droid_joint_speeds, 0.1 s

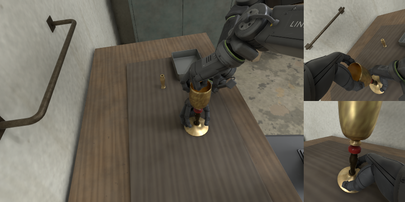R joints 67 27 -98 89 -153 26 -82, 550 48 769, -3 59 -81, 98 18 9, 47, tips 20 9 105, 20 64 105, 9 73 105, -8 34 50, -18 34 45. L joints 113 26 -118 106 67 -57 83, 549 49 935, -1 -1 -100, -99 11 1, 49, tips 13 -9 105, 20 -71 105, 5 -72 105, -8 -34 49, -18 -34 44. Torso joints 651. Camera 625 434 1316, 11 -66 -74, -99 -5 -10

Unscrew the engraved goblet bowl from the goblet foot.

[0.00, 0.01, 0.00, 0.01, 0.00, 0.01, 0.00, 0.60, 0.000, -0.020, 0.000, 0.000, 0.014, 0.010, -0.001, 0.010, 0.000, 0.000, 0.000, 0.000, 0.000, 0.000, 0.000, 0.22, -0.85, -0.36, -0.65, 0.94, -0.84, 1.62, 0.57, -0.007, -0.018, 0.001, -0.001, 0.025, 0.002, 0.000, 0.028, -0.008, 0.000, 0.000, 0.000, 0.000, 0.000, 0.000, -0.003]
